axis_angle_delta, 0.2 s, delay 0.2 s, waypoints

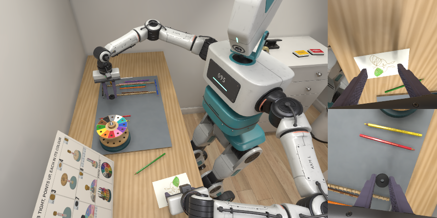R 567 -358 928, 0 -1 -100, 99 -14 0, 32. L 448 255 892, -6 -50 -87, 99 -12 0, 76. Base. Camera 622 487 1640, -29 -64 -71, -92 39 2

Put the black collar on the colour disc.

right position: 1.9 9.0 3.7; rotation: 0.00 -0.16 -0.99 1.9; gripper: 2.2
left position: 0.0 0.0 0.0; rotation: 0.91 0.36 -0.22 0.4
